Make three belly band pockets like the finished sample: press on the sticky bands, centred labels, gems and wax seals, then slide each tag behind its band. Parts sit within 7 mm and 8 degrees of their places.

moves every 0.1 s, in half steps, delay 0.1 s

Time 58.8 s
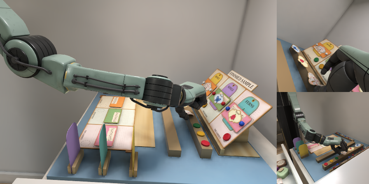C522 R551575399537586536562449560021t520528649i520584650m508552590r487548580e431526373

R500496500
Rt499502500
hold
Rt499500500
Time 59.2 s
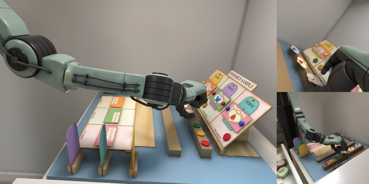C522 R551575399537586536562449560020t520529649i520584650m508552590r487548580e431526373

R498496501t500499500i500497500
R497490499i500496500
R496486500i500496500
R496484500i500496500
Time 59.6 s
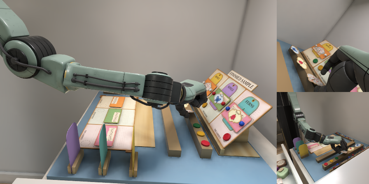C522 R551574399537586535562449560019t519528649i520582650m508552590r487548580e431527373

R494480501i500496500
R492476502i500496500
R490474502i500496500
R487474501i500496500
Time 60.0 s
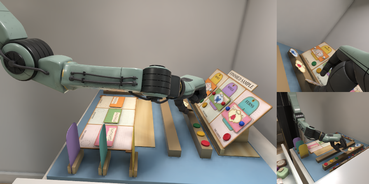C522 R549569400537586535562449560017t519528649i521576650m508552590r487548580e428529373

R471476513i500495500
R450482530i500495500
R430488544i500495500
R420492550i500495500
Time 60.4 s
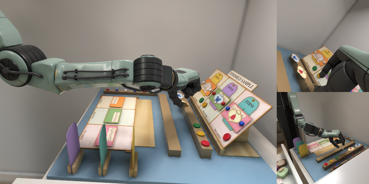C522 R541564404537586535562449560014t519528649i521571650m508552590r487548580e417538377

R417496554i500495500
R418498556499498498500i500495500
R419502559493492494500t500503500i500497500
R421506563486486489500t501507499i501496498m500500498r500500499
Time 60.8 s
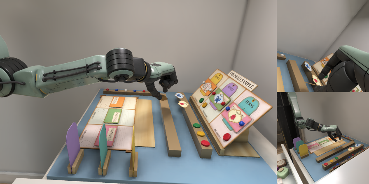C522 R522563415538586534561449561011t519528649i522565651m508552590r487548580e400547382

R422506565482482484500t501509498i501494497m500499496r500500496
R423508567480480485500
R425508566480478485500t500506499i501496499m500500496r500500496
R425508566480478485500i500498500m500500496r500500497
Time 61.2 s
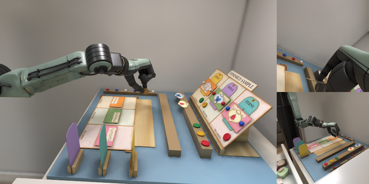C522 R505564429544586527546453575000t520537647i523559648m508551586r487549576e385551386

R425508566482480484500t500502500m500500496r500500497
R425508566482480484500i500499500m500500496r500500497
R424508564480480485500m500500496r500501497
R424508564480480485500t500498501i500502501m500501498
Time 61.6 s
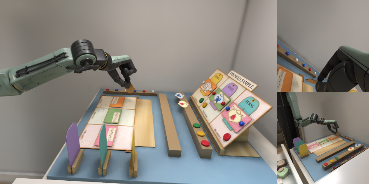C522 R489566444551583521528461588000t520539647i523558648m508552580r487549572e373553388

R448504544486486489500t500499501i500501501m500501500r500501499
R480502518m500501502r500501501
Rt500501500i500499500
Ri500498500r500500501
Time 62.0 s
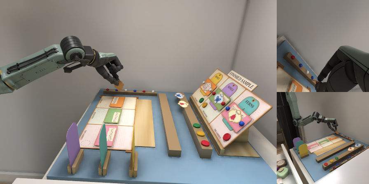C522 R479567451555581518519467593000t520538648i523559649m508553580r487550571e368554387

hold
Ri500499500
R500500500496500502500t500504500i501498499m500500501
R501504502486500502500i500498499r500500501
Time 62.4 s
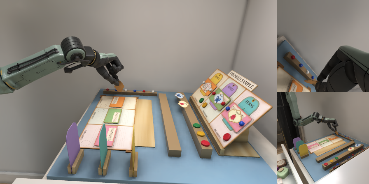C522 R480567451555582518519467593000t520538648i523557649m508553581r487550572e369554387

R501508506475500503500
R501508506470500503500
R501506506469498504500
R501508506469498505500
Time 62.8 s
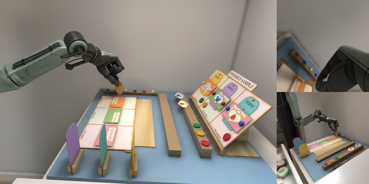C522 R480568451553584505519483597000t520540648i523557649m508553582r487550573e373553389

R500508504473500504500
R501504502
hold
hold
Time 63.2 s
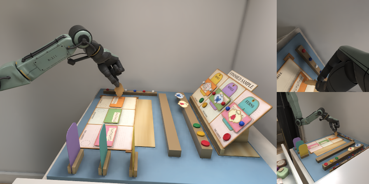C522 R480570452552585489519501598000t520540648i523557649m508553582r487550573e378552393

hold
R498504496513504500500t500503499i500497499m500500499r500500499
R497508493526508499500
R495510489528508498500
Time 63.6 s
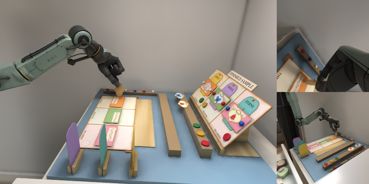C522 R480570451551586492520497598000t520540648i523557649m508553582r487550573e377553392

R496510486522506499500t500503499m500500499r500500499
R496514482506504499500t500504499i500496499
R497516479491502500500i501496499m500500499r500500499
R500516480482500499500t501505499i501495498m500500499
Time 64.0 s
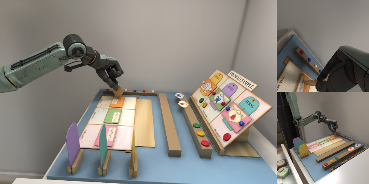C522 R479573449551586502525483595000t520540648i523557649m508553580r487550571e370554388

R501520482480500500500m500500498r500501499
R500520485480500500500
R499520487483500501500t501505499r500501499
R499518487485500500500t501504499i501497499
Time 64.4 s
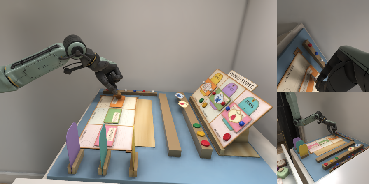C522 R479577444552585490525496597000t520540648i523557649m508553578r487551570e370554388

R500514487487500500500t500503499i500498499m500500501r500499501
R500514491487500501500m500500502
R500516496487500501500m500500503r500499502
R500516500489500501500
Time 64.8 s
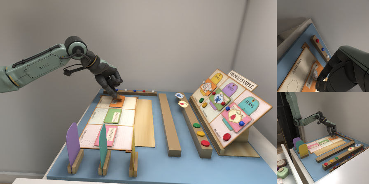C522 R479581441551584480525508597000t520540648i523557648m508553580r487550571e371553389

R499514503491500500500
R499512503
R499510503
R500510500
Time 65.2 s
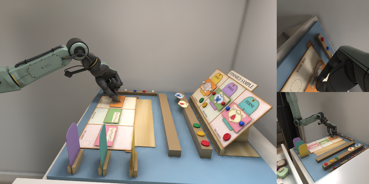C522 R479583441551582476525513596000t520540648i523557648m508553581r487550572e371553389

R500510500
hold
Rt501505499
Rt502506499i501497499m500500499r500500499
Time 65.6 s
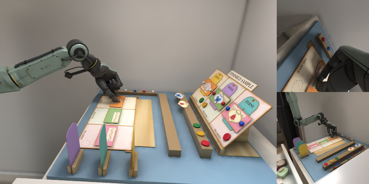C522 R479584441552582476525512596000t519540648i523557648m508553581r487550572e371553389

Ri501496499m500500498
Rt500496500i500500499m500500501r500500501
Rt499493501m500500501r500500501
Rt500493501
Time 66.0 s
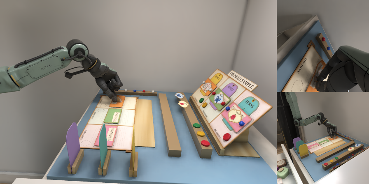C522 R479584441552582476525512596000t519539648i524556648m508553580r487550571e371553389

Rt500493501
Rt500492501
Rt500492501
Rt500493500
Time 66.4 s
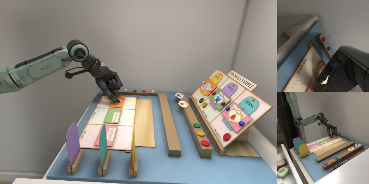C522 R479585442552582476525512596004t519530650i524552647m508553581r487550572e371553389

Rt499493500
hold
hold
Rt498493500i500501500
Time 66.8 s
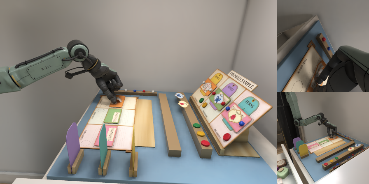C522 R479585442552582477524512596008t520525650i524551646m508553581r487550572e371553389

Rt498493500
Rt498493500
Rt498493500
Rt499493499
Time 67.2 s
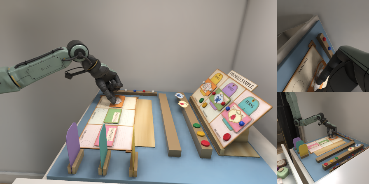C522 R479585441551582476525512596015t518516650i525547645m508553581r487550572e371553389

Rt499493499
Rt501519500i497517505m500500507r500499507
R500498500t503528500i495535505
R501494502t503521499i494541503m500500507r500499506
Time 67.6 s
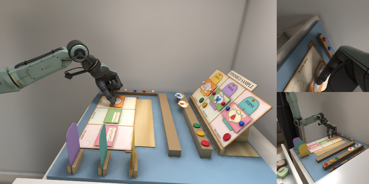C522 R478585441551582476525512596019t517513650i525548645m508553583r487549574e371553389

R503492505t502505499i495542500
R503492512t501496499i497528497
R502488514498500501500t500495500i499503501
R500488515496500500500i501492503
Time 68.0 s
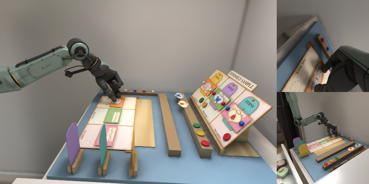C522 R479583442551583476525513596023t520531649i519593647m508553590r487548580e372553390

R501490517493500499500i501489503
R501492517491500500500i501493501
R500494520490500502500
R501496517490500502500
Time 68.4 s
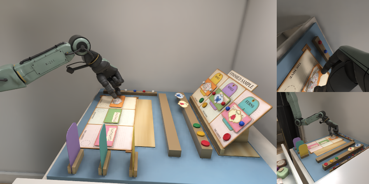C522 R479581446551581472525517595022t519528649i520585650m508553590r487548580e375553392

R501502513493500499500
R501508506
R500510504498500501500
R498510501
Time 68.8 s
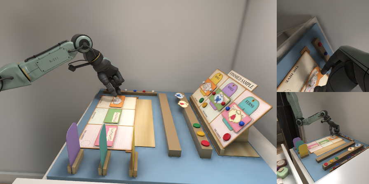C522 R479581448551580467525523594021t519528649i520584650m508553590r487548580e377552394

R500512500
R500514500
hold
R499508498500500500500
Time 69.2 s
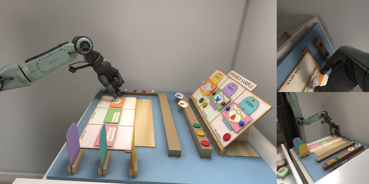C522 R479583449551580467525523594021t519528649i520583650m508553590r487548580e377552395

Ri500501500
hold
R501504497i500502500
R501494497
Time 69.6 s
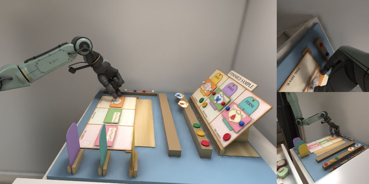C522 R479583449551580468525522594020t519528649i520583650m508553590r487548580e377552394

R501482497
R508460498
R520444495
R543446484503502501500
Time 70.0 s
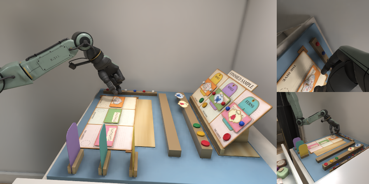C522 R480577448551580467525523594021t519528649i520584650m508553590r487548580e378552395

R563456473510504502500
R570472465520508504500
R569486464529512506500
R567494464533516505500
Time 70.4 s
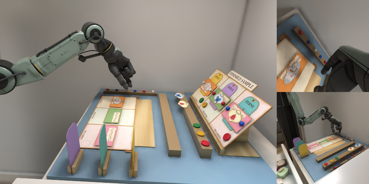C522 R493569443548584474528513595021t519528649i520584650m508553590r487548580e388550397

R568496466535516504500
R568498466535514504500
R568498466535514504500
R567498464535516504500
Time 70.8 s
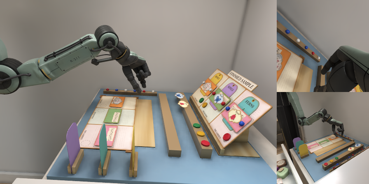C522 R508569436542590492539490591021t519528649i520584650m508553590r487548580e397548394

R567498464535516504500
R567498464535514504500
R567498464535514504500
R567500464535514504500
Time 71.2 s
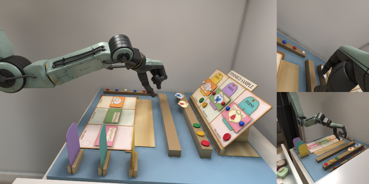C522 R523568429538592512550468581021t519528649i520584650m508553590r487548580e406544389

R566500467533514505500
R566500467534516506500
R564502468533514505500
R563504469521508502500
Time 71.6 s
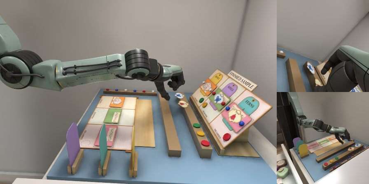C522 R538568423536588532560452564021t519528649i520584650m508553590r487548580e416539384

R556504474
R535502486
R511502495497502499500
R498500501
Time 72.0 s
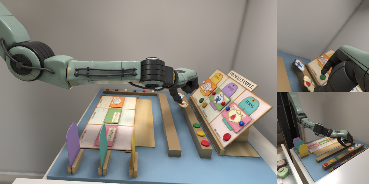C522 R548569418536586536562448560021t519528649i520584650m508553590r487548580e426531381

hold
R499504503
R501522502
R501538502
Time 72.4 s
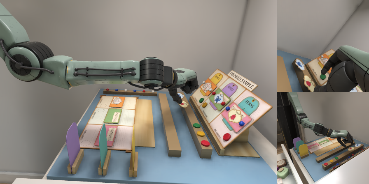C522 R548571418537586536562449560021t519528649i520584650m508553590r487548580e426532381

R502546504
R504544505
R508532507
R510516513
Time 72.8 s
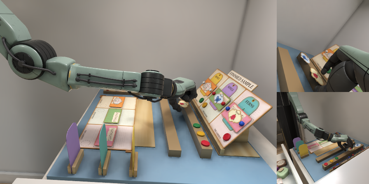C522 R549579419537586536562449559021t519528649i520584650m508553590r487548580e427531382

R513504514
R512498512
R508492507
R503488503
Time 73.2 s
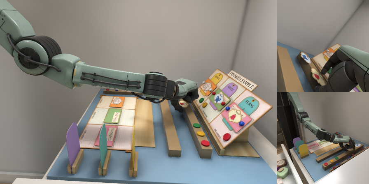C522 R551580422537586536562449559021t519528649i520584650m508553590r487548580e431528383

R501484502
R501484502
R501486502t500501499
R502488499t499502499
